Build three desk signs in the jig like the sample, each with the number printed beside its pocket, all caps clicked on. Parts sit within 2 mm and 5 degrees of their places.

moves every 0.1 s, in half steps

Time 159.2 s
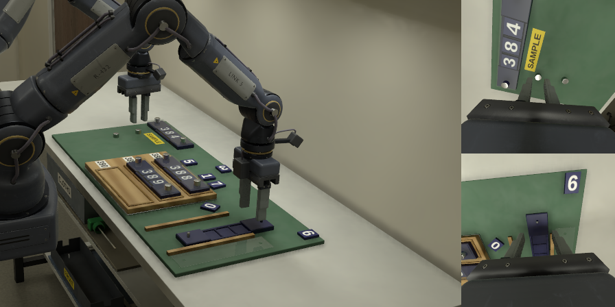C521 R521669601500600499549500413057e472559567 L445668737500600500423500437024e389563708

R496534495e515520497
R499528497e514518499
R498518499e511514501
R497510501
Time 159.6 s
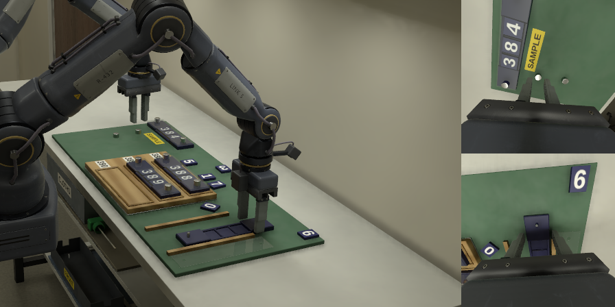C521 R521675600500600500550500413057e474562567 L445668737500600500423500437024e389563708

R498504499
hold
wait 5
R500498500
hold
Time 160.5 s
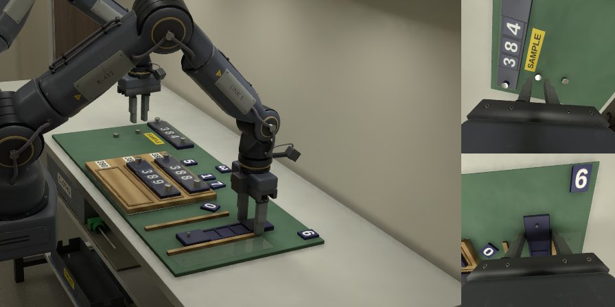C521 R521675600500600501550500413057e474562567 L445668737500600500423500437024e389563708

hold
R498498499
R498498499500500500460
R498498499500500500460
R498498499500500500460
hold
R499498497500500500460
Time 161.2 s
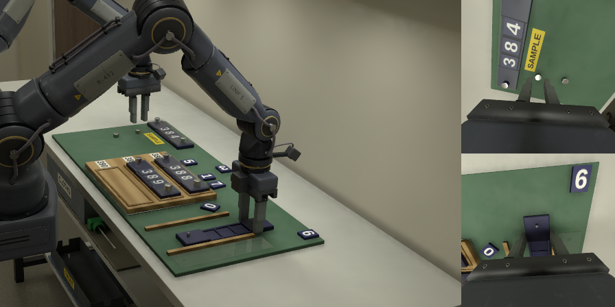C521 R521675600500600500550500413048e474562567 L445668737500600500423500437024e389563708

R499498497500500500490
R499498497500500500490
R498498499500500500490
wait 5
R498486499
R496472500500504500500
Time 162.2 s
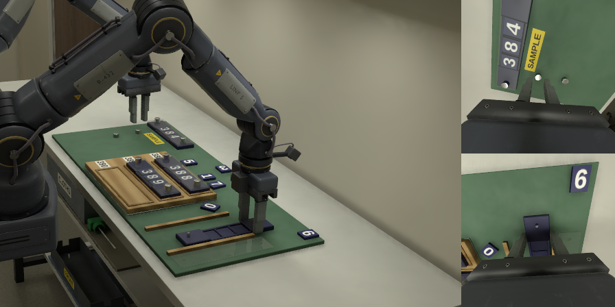C521 R521675600500600500550500413048e474562567 L445668737500600500423500437024e389563708

R484456505500516500500
R464450512500532500500
R439452523500548500500
R417464530499554502500
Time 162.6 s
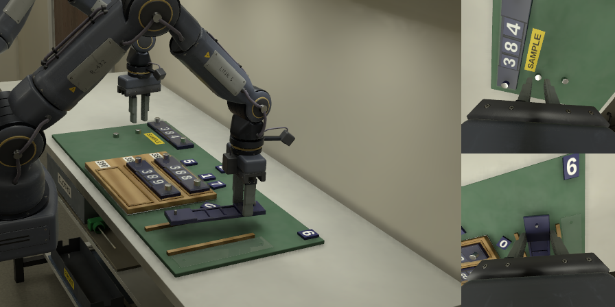C521 R514666603500600501530501405048e467554568 L445668737500600500423500437024e389563708

R408474534499558502500
R403482535499560502500
R403490535500560500500
R400494536500560500500
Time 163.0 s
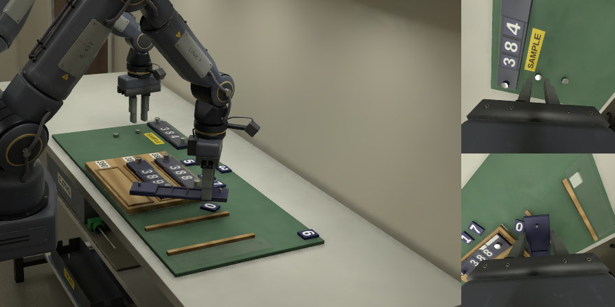C521 R495662610500600500488500401048e456546573 L445668737500600500423500437024e389563708

R400498536499558502500
R403500535499558502500
R403504535500560500500
R403506535500560500500
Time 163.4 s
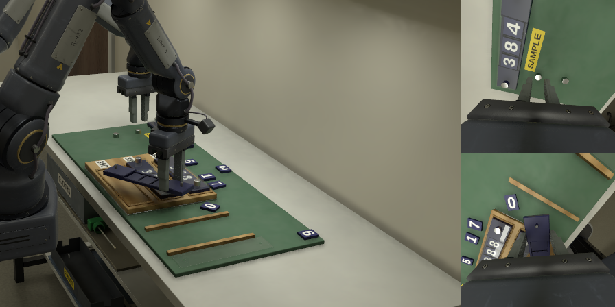C521 R475662618501600500449500414048e445541581 L445668737500600500423500437024e389563708

R406510533501560503500
R421512527502556501500
R441516520502552501500
R464514512500542500500
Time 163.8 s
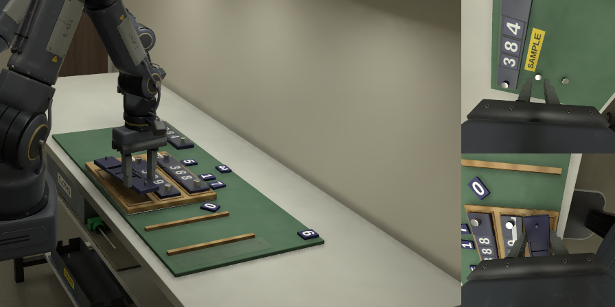C521 R458665624500600500419500442048e434540590 L445668737500600500423500437024e389563708

R484508505500524500500
R493502501502510501500
hold
hold
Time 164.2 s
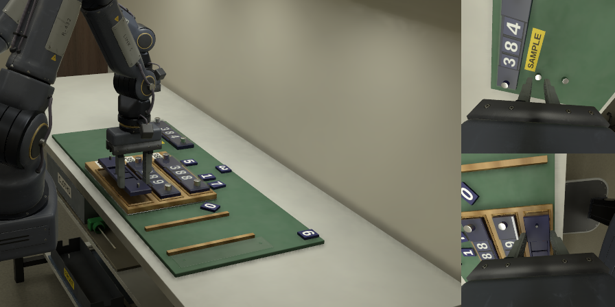C521 R456666625500600500413500451048e433540592 L445668737500600500423500437024e389563708

R499508497
R497518498
R497522498
R498516499
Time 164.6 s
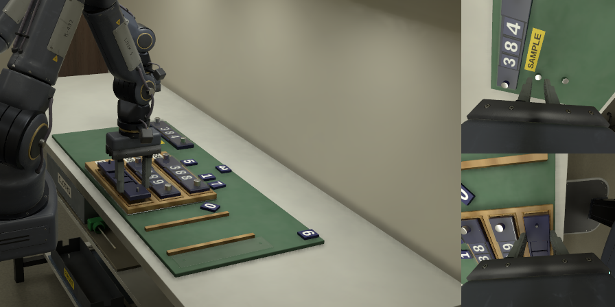C521 R456669625500600500413500451048e434542595 L445668737500600500423500437024e389563708

R499510497
R499506497
hold
R498500499
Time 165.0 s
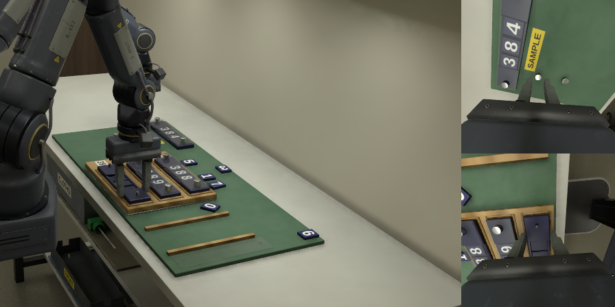C521 R456671625500600500413500451048e435543596 L445668737500600500423500437024e389563708

hold
hold
R499500497498500499510
R499500497498500499508
hold
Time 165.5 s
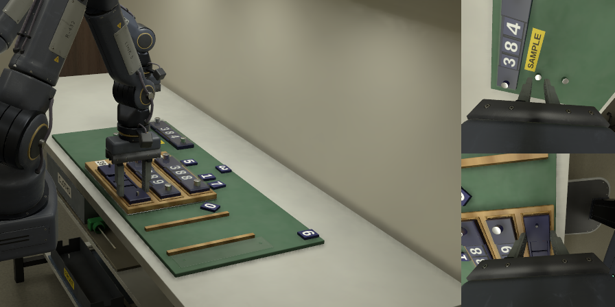C521 R456671625500600500413500451048e435543596 L445668737500600500423500437024e389563708

hold
hold
hold
R500492500
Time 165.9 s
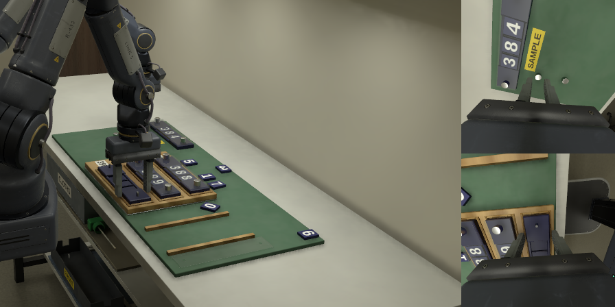C521 R456671625500600500413500451056e435543597 L445668737500600500423500437024e389563708

R500482500
R512470495500500500487
R535462487
R563464478
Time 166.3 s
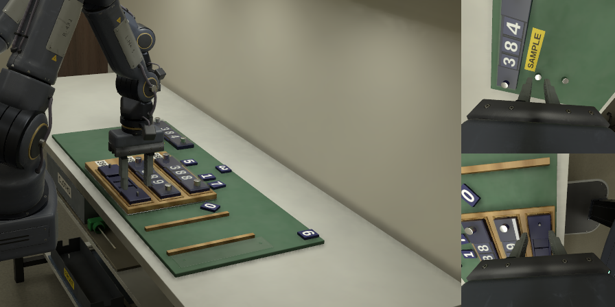C521 R459666624500600499413500451043e434541592 L445668737500600500423500437024e389563708

R586472472
R601484467
R605490464500502500500
R607494463
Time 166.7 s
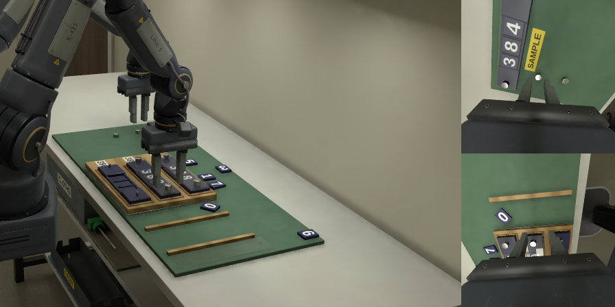C521 R478662618500600500412499452043e443542586 L445668737500600500423500437024e389563708

R606498465e556524481
R604500466e557528484
R605502464
R604502466
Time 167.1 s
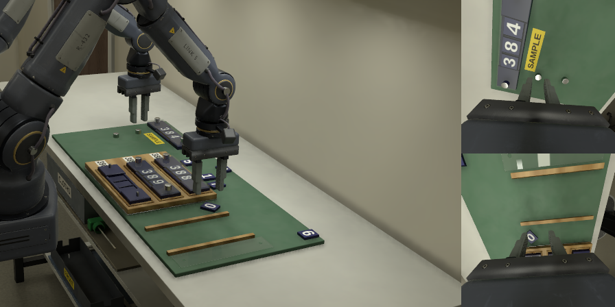C521 R500662611499600500412499452043e454547583 L445668737500600500423500437024e389563708

R606504465
R605506467
R606508465501502498500
R605508467
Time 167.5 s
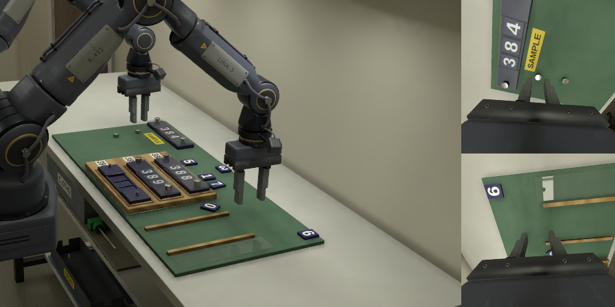C521 R522663605499600500412499452043e466556581 L445668737500600500423500437024e389563708

R605510467
R600512469
R590512470
R571510475
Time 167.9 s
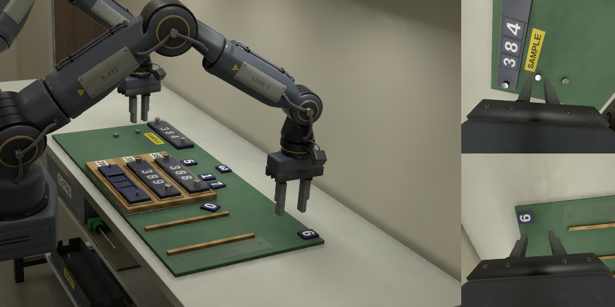C521 R543666598499600500412499453043e477569580 L445668737500600500423500437024e389563708

R552512481
R530510491
R512504495
hold
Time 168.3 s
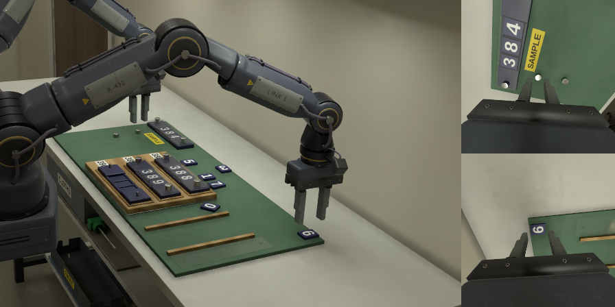C521 R551668596500600500412500453043e481577579 L445668737500600500423500437024e389563708

hold
hold
R498514499
R498530499500502500500
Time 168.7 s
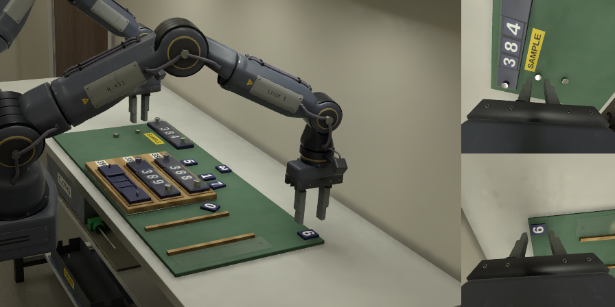C521 R551668596500600500412500453043e481577579 L445668737500600500423500437024e389563708

R498536499
R498528499
R498520499
R498514499
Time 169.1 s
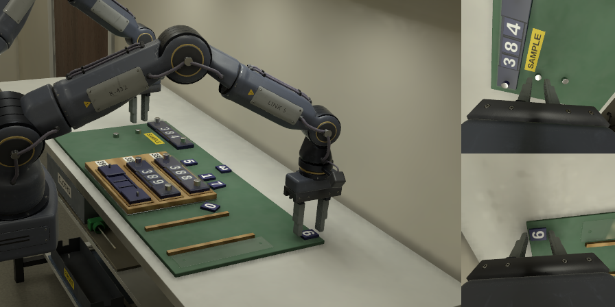C521 R551675596500600500411500454043e483580580 L445668737500600500423500437024e389563708

hold
R498500499
hold
hold
R498498499500500500460
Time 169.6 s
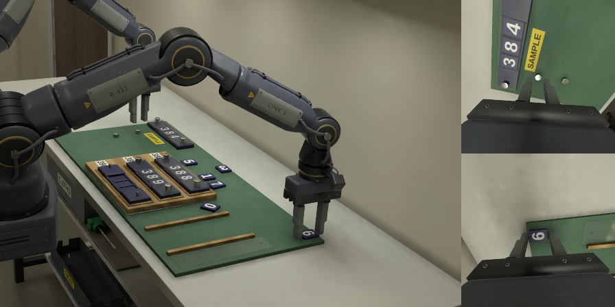C521 R551676596500600500411500454043e483581580 L445668737500600500423500437024e389563708

R498498499500500500460
R498498499501500498460
R498498499501500498464
hold
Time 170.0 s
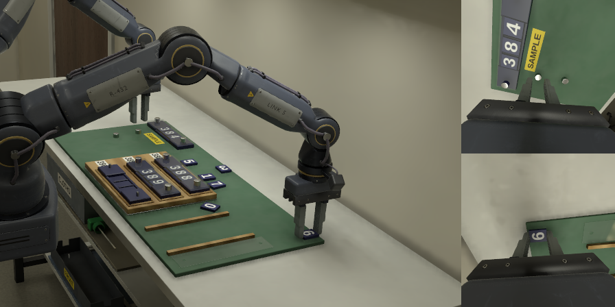C521 R551676596500600500411500454035e483580580 L445668737500600500423500437024e389563708

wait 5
R498486499
R496474500500496500500
R480458507500476500500
R459452516500454500500
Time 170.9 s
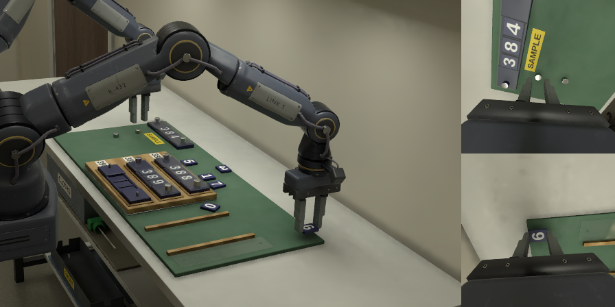C521 R550672596500600500414500448035e481577579 L445668737500600500423500437024e389563708

R432452528500432500500
R409462536499420502500
R400474540499418502500
R397480541499416502500
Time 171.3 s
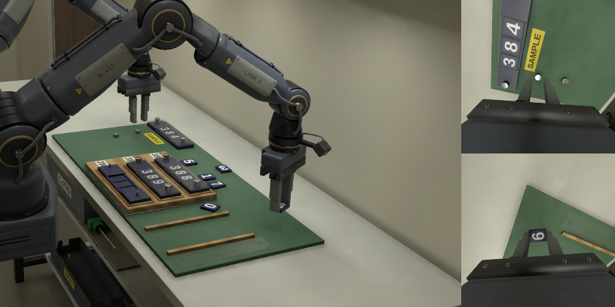C521 R533664603500600500453500412035e472562577 L445668737500600500423500437024e389563708

R397488541499416502500
R393490544500414500500
R394494542500416500500
R395496540501416503500
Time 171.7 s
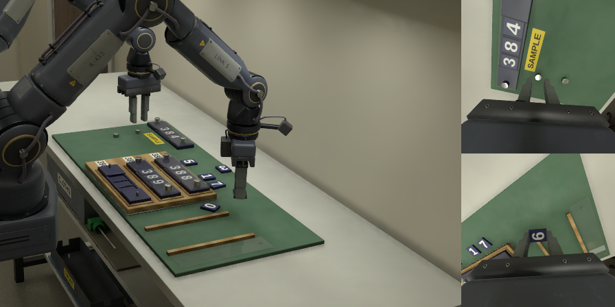C521 R512662612501600500512500401035e464553575 L445668737500600500423500437024e389563708

R394498542501416503500
R394498542499416502500
R394500542500416500500
R394502542500416500500
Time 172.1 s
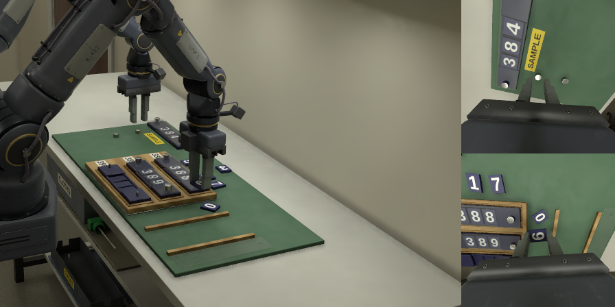C521 R490662621500600500566500425035e458548575 L445668737500600500423500437024e389563708

R394502542500416500500
R394504542499416502500
R397506541501416503500
R398508539502416501500
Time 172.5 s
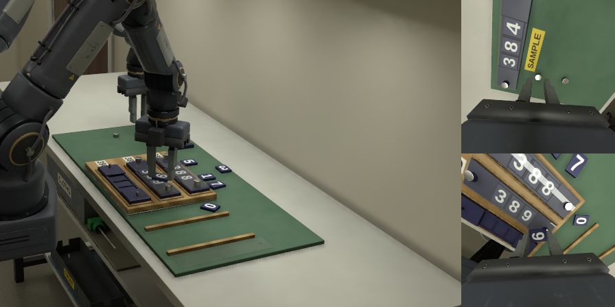C521 R468663630500600500597500477035e455547579 L445668737500600500423500437024e389563708

R406508537500418500500e502508529
R415510533500418500500e505514532
R435512526499424502500
R455512516502438501500
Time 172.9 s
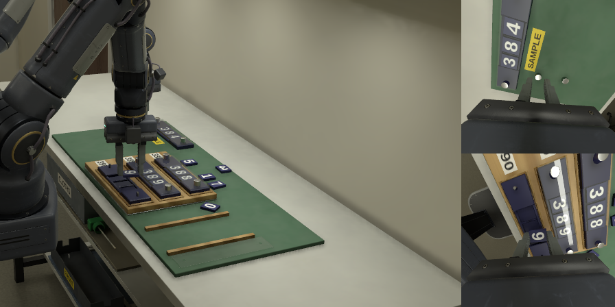C521 R452665637500600499594500534035e455549585 L445668737500600500423500437024e389563708

R477506508502464501500
hold
R499498497
R499498497500500500500
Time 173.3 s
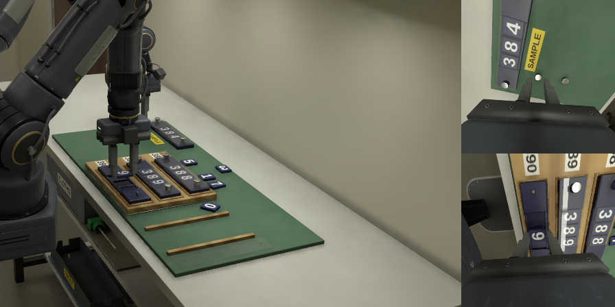C521 R449666638500600500587500549035e456550586 L445668737500600500423500437024e389563708

R499500497
R500510496
R501520494
R500520496
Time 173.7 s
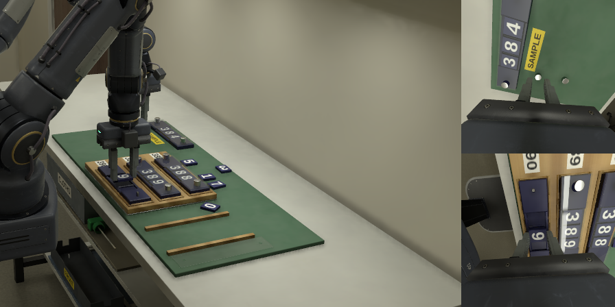C521 R449669638500600500587500549035e456551587 L445668737500600500423500437024e389563708

R500516496
R497510496
R497508496
hold
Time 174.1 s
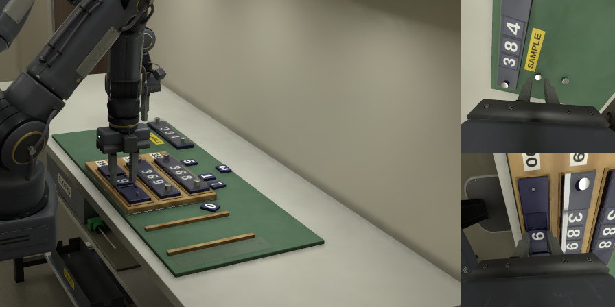C521 R449671638500600500587500549035e457552589 L445668737500600500423500437024e389563708

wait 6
R501500498500502500510
R501500498500502500509
hold
R499500497
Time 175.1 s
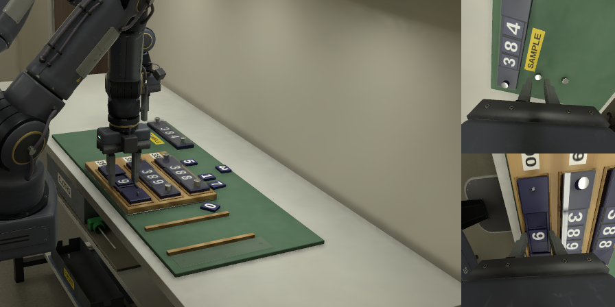C521 R449671638500600500588500548044e457552589 L445668737500600500423500437024e389563708

R499494497
R499484497
R512472507500510500500
R533466523500528500500
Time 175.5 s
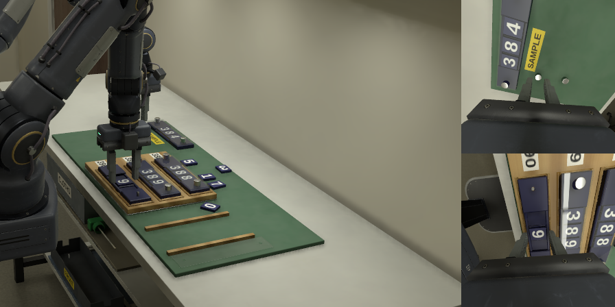C521 R450668638500600500589500546044e457551587 L445668737500600500423500437024e389563708

R559470542500546500500
R579480555500562500500
R591490562501568498500
R596494567501570498500
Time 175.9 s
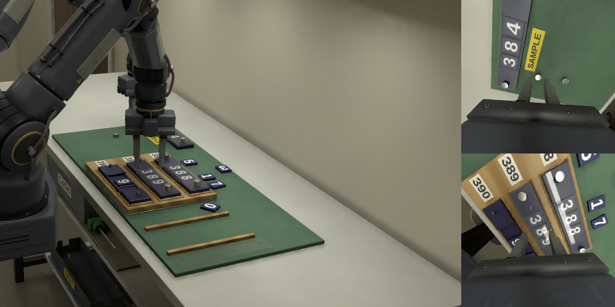C521 R465664649500600500600500508044e458553590 L445668737500600500423500437024e389563708

R594498566501568498500
R596502567500570500500
R596506567500570500500
R595508564501568498500
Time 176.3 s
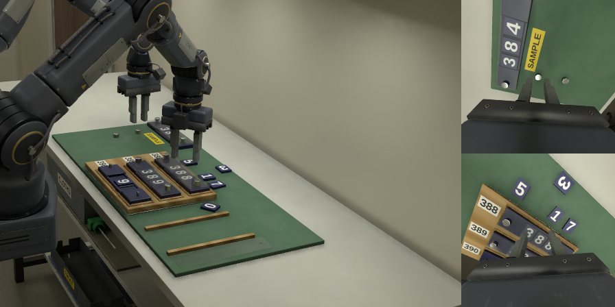C521 R485664663499600499591501459044e462564601 L445668737500600500423500437024e389563708

R590510561501568498500
R583510557501568498500
R568512547501564498500
R547512531502556497500
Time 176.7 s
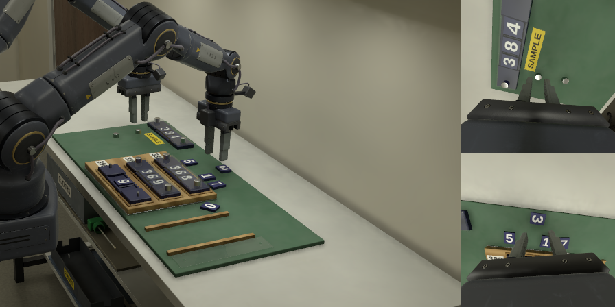C521 R502667675499600499561500421044e464579613 L445668737500600500423500437024e389563708

R527510517501540498500
R510504506501520498500
hold
hold
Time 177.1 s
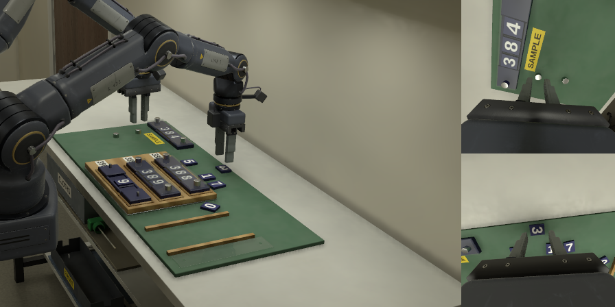C521 R505668678500600500545500411044e464584616 L445668737500600500423500437024e389563708

hold
hold
R500514500
R499528502
R500534500
